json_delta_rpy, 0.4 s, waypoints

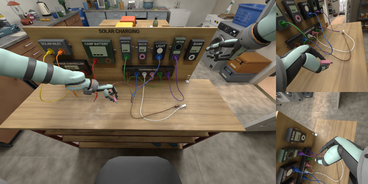R 495 -283 330, 72 53 -45, -1 -64 -77, 11, tips 13 23 104, 13 56 105, 5 37 62. L 440 128 95, -31 -38 -87, -76 65 0, 2, tips 13 -28 104, 15 -47 105, 6 -37 54. Base. Head 0 42. Camera 140 0 506, 65 0 -76, 0 -100 0

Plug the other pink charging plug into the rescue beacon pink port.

{"right": {"position": {"x": -0.1, "y": -1.1, "z": -0.3}, "grip": 0.13, "thumb": {"thumb_x": 0.2, "thumb_y": -0.8, "thumb_z": 0.2}, "index": {"index_x": -0.1, "index_y": -0.2, "index_z": 0.0}, "middle": {"middle_x": 0.1, "middle_y": 0.1, "middle_z": -0.3}}, "left": {"position": {"x": 3.5, "y": 4.6, "z": 27.0}, "rotation": {"roll": 6.2, "pitch": -4.6, "yaw": -0.5}, "grip": 0.00, "thumb": {"thumb_x": 3.3, "thumb_y": -21.6, "thumb_z": -9.1}, "index": {"index_x": 2.2, "index_y": 21.0, "index_z": -10.9}, "middle": {"middle_x": 0.0, "middle_y": -1.0, "middle_z": -1.5}}, "base": {"forward": -0.1, "left": 0.0, "turn_left": 0.0}}
